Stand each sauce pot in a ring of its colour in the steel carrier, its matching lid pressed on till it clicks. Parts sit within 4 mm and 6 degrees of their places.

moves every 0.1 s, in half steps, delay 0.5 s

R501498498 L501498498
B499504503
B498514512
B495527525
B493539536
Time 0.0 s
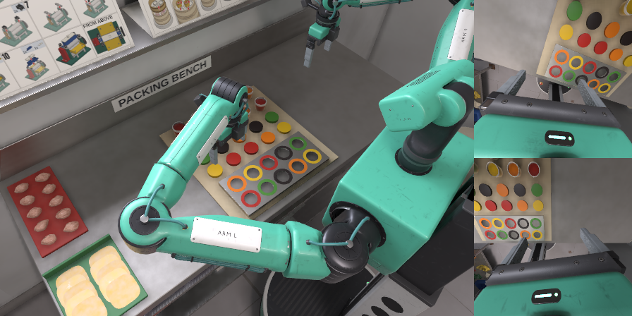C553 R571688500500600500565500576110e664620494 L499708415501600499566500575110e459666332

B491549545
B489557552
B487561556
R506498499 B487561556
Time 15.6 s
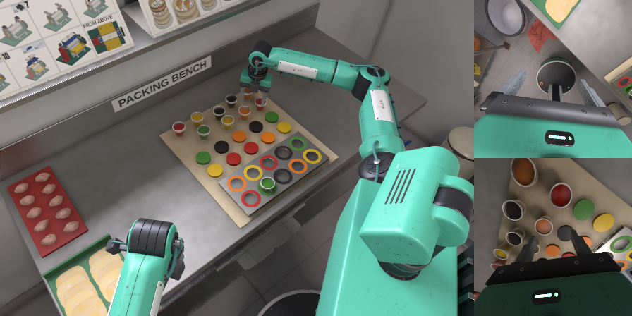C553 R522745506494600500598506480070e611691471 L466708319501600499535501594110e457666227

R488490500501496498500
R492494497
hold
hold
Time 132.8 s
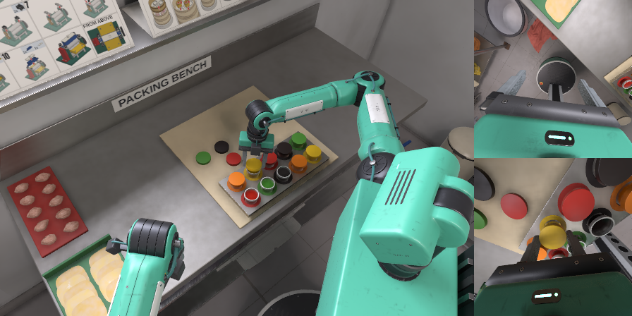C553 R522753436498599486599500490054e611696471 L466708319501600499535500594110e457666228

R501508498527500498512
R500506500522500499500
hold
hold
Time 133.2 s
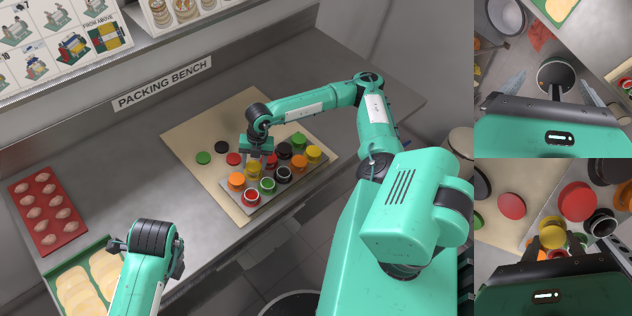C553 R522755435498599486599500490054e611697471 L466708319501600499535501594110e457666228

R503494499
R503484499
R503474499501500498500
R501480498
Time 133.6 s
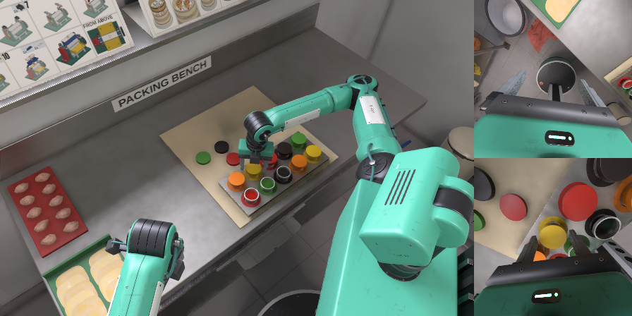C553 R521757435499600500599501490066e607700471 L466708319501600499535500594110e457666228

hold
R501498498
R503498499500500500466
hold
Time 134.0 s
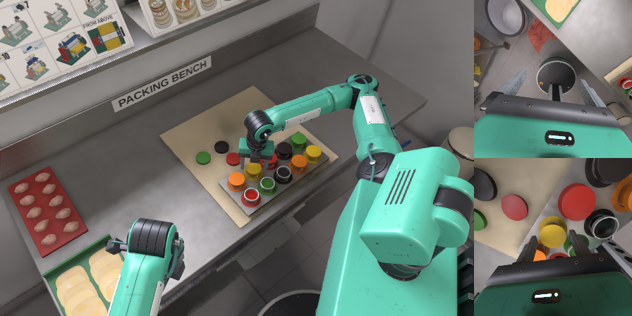C553 R521755435499600500599501490066e607699471 L466708319501600499535501594110e457666228

hold
hold
R499500497
R499512497
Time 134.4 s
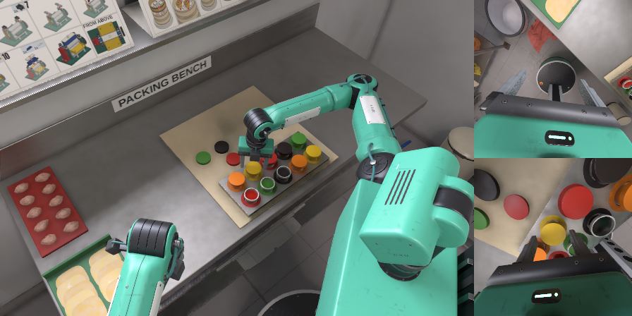C553 R521753435500600500599500490066e606699471 L466708319501600499535500594110e457666228

R502524497
R502524497
R501526498
hold
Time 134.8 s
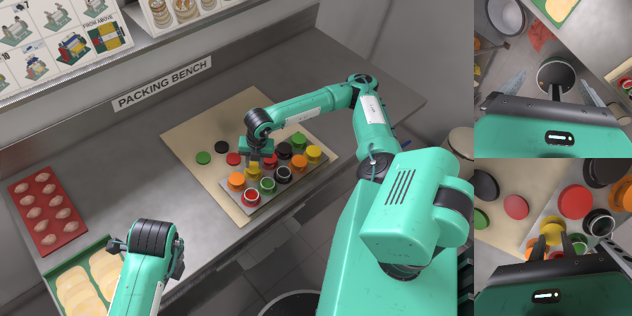C553 R521753435500600500599500490032e606699471 L466708319501600499535500594110e457666228

hold
hold
hold
R493494507
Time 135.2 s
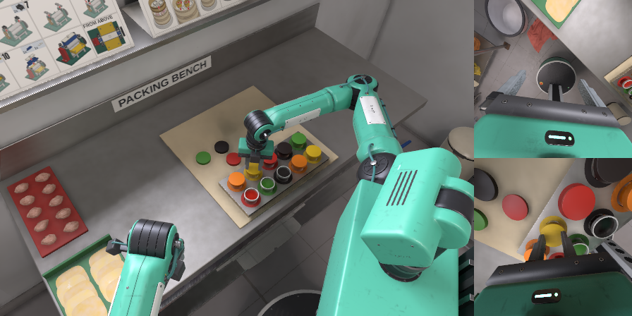C553 R521755435500600501599501490032e606700471 L466708318501600499535500594110e457666228

R482466522497500501521
R460460541499500502500
R448476552502500501537
R443502556e458514499
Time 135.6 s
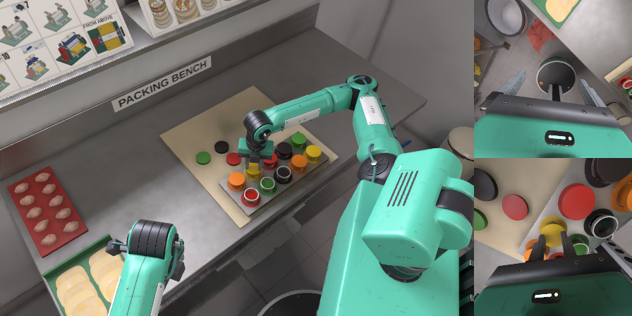C553 R521755435500600501599500490032e606700471 L466708318501600499535500594110e457666228

R444522555e459516498
R459538538
R478544519
R493536507
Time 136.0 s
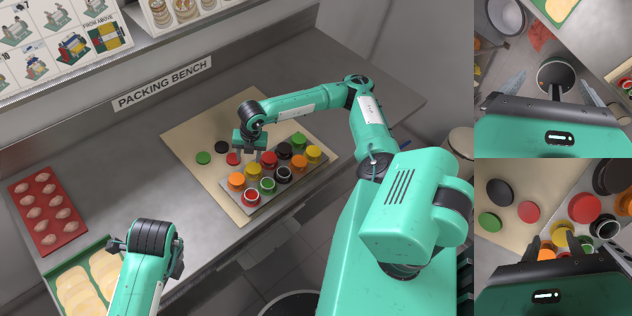C553 R515750442500600500599500490064e603700471 L466708319501600499535501594110e457666228

R500522500
R502510497
hold
hold
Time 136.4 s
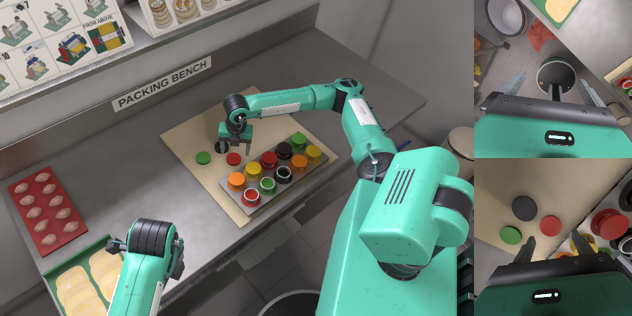C553 R505756452500600500599499490075e596704471 L465708319501600499535501594110e457666228

hold
R501514498
R501528498
R501528498
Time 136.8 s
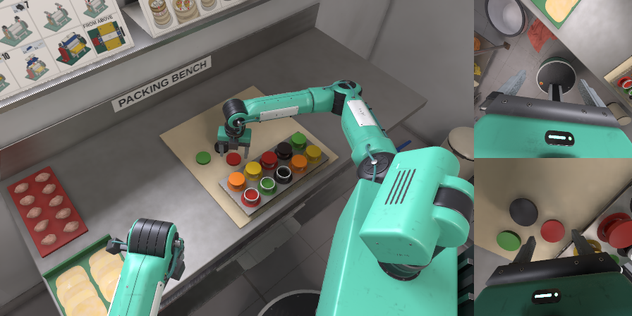C553 R505761452500600500599500490075e595705470 L466708319501600499535500594110e457666228

R501518498
R501508498
R501502498
hold
R501498498500500500471
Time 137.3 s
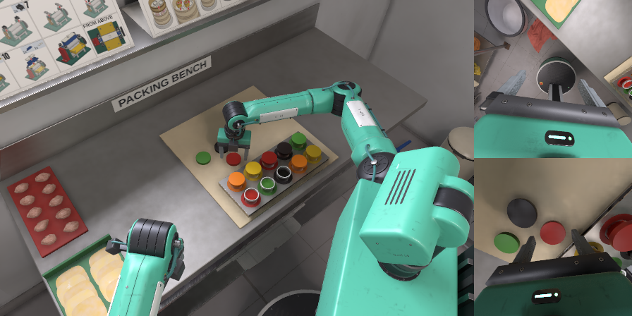C553 R505764452500600500599500490075e595706470 L466708319501600499535500594110e457666228

hold
hold
hold
R502494497
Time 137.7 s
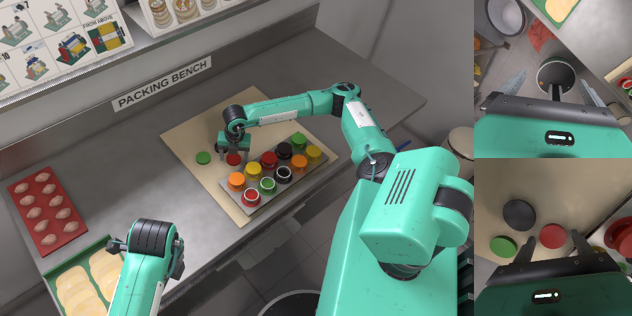C553 R505767453500600500599500490075e595707470 L466708319501600499535500594110e457666228

R502470497
R503444492499500502490
R509428478496500500500
R518426457493500500500
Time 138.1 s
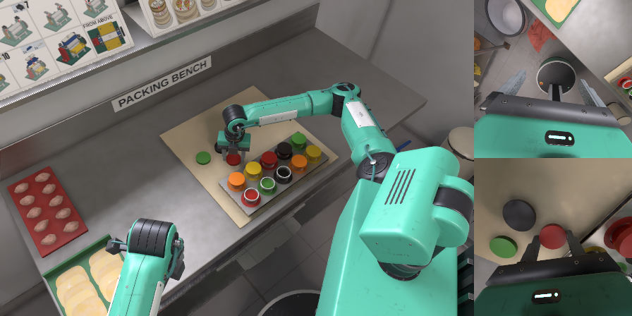C553 R505767453500600500599500490054e595707470 L466708319501600499535500594110e457666228

R525448431490500501500
R532474409490500501500
R536488398491500499500
R536490398491500499500
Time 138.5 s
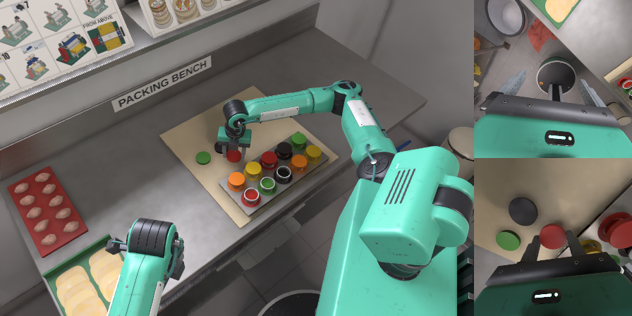C553 R505760451499600500599501490054e595706470 L466708319501600499535501594110e457666228

R535492399488500500500
R534494405490500501500
R528502423493500500500
R520510442
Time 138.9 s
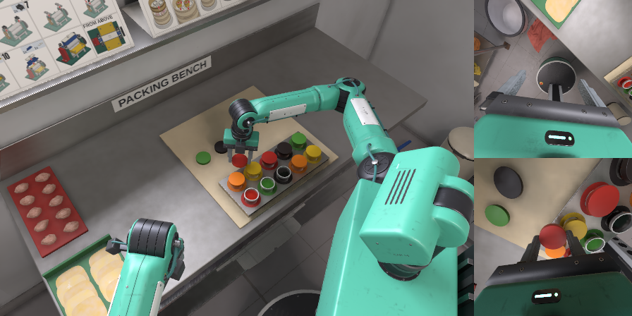C553 R510750436499600493599501490054e597703471 L466708319501600499535501594110e457666228

R511516467
R503516488
R502512497
R501506498
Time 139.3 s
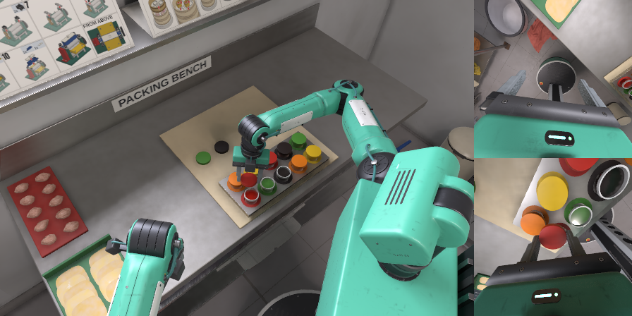C553 R517749415498599487599500490054e596705470 L466708319501600499535500594110e457666228

hold
hold
hold
R503508499
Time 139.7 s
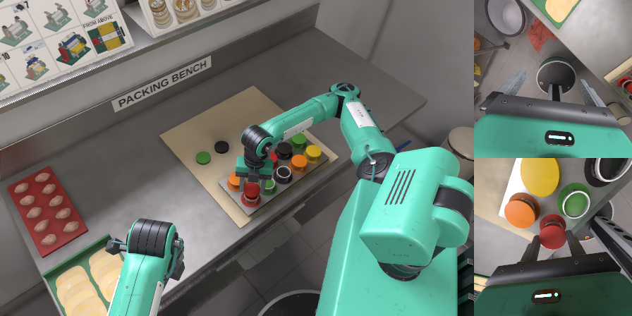C553 R519752410499599486599500490054e594708470 L466708319501600499535500594110e457666228

R504516498
R503512492
R501506487503500499500
R501506491517500499500
R500508500529500499512e456510496
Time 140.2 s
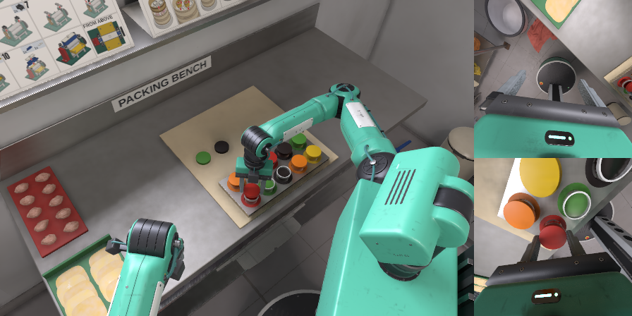C553 R519753410499599486599500490054e595708470 L466708319501600499535500594110e457666228

R499504502522500499500e466504497
hold
hold
hold
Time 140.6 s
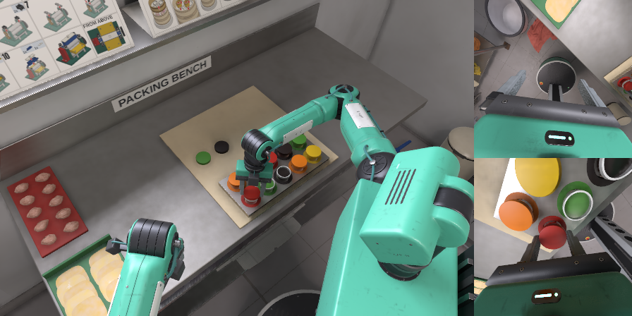C553 R519756408499599486599500490054e594709469 L466708319501600499535500594110e457666228

hold
R501496498
R501484498
R503474499
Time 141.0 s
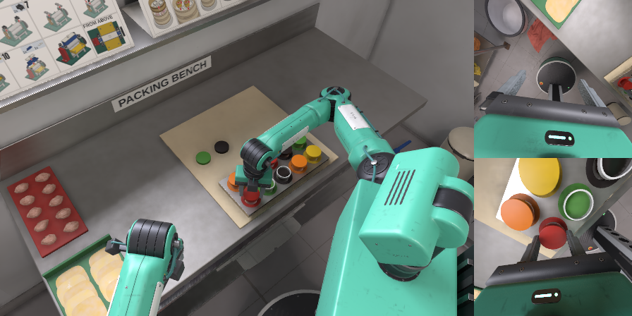C553 R518757408500600500599500490054e588711469 L465708319501600499535500594110e457666228

R503480499
hold
hold
R501498498500500500466
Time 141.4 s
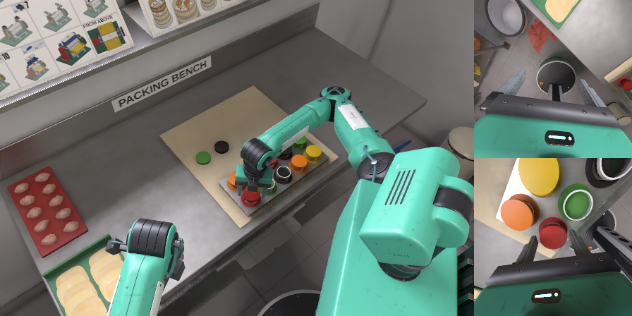C553 R519757409500600500599500490066e588711469 L466708319501600499535500594110e457666228

hold
hold
hold
R501500498
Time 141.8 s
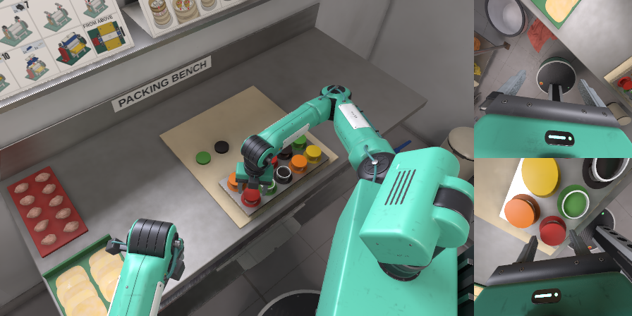C553 R519754409500600500599500490066e588710469 L466708319501600499535500594110e457666228

R501512498
R501524498
R501524498
R501526498
